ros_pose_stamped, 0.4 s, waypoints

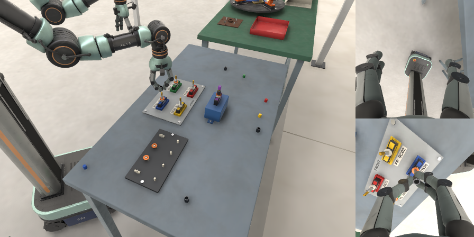R 575 -183 932, 0 0 -100, -99 14 0, 2, tips 0 -10 146, 12 9 147, -12 10 146. L 509 259 994, 0 0 -100, 31 -95 0, 126, tips 0 75 145, 12 -74 147, -12 -74 147. Base. Camera 382 -944 1512, 23 67 -70, 94 -33 0
right_pose: {position: {x: 0.5751, y: -0.1826, z: 0.9320}, orientation: {x: 0.657, y: -0.754, z: 0.001, w: 0.003}}
right_gripper: {position: 0.0021}
right_thumb: {thumb_x: 0.0000, thumb_y: -0.0098, thumb_z: 0.1459}
right_index: {index_x: 0.0115, index_y: 0.0088, index_z: 0.1467}
right_middle: {middle_x: -0.0115, middle_y: 0.0100, middle_z: 0.1465}
left_pose: {position: {x: 0.5089, y: 0.2588, z: 0.9940}, orientation: {x: 0.987, y: 0.159, z: 0.002, w: 0.000}}
left_gripper: {position: 0.1261}
left_thumb: {thumb_x: 0.0000, thumb_y: 0.0751, thumb_z: 0.1455}
left_index: {index_x: 0.0115, index_y: -0.0741, index_z: 0.1465}
left_middle: {middle_x: -0.0115, middle_y: -0.0741, middle_z: 0.1465}
base: {forward: 0.0000, left: 0.0000, turn_left: 0.000}

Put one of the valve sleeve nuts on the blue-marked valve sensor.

right_pose: {position: {x: 0.5756, y: -0.1827, z: 0.9080}, orientation: {x: 0.657, y: -0.754, z: 0.001, w: 0.003}}
right_gripper: {position: 0.0003}
right_thumb: {thumb_x: 0.0000, thumb_y: -0.0015, thumb_z: 0.1423}
right_index: {index_x: 0.0115, index_y: 0.0019, index_z: 0.1438}
right_middle: {middle_x: -0.0115, middle_y: 0.0029, middle_z: 0.1436}
left_pose: {position: {x: 0.5091, y: 0.2589, z: 0.9939}, orientation: {x: 0.987, y: 0.159, z: 0.002, w: 0.000}}
base: {forward: 0.0001, left: 0.0001, turn_left: 0.000}
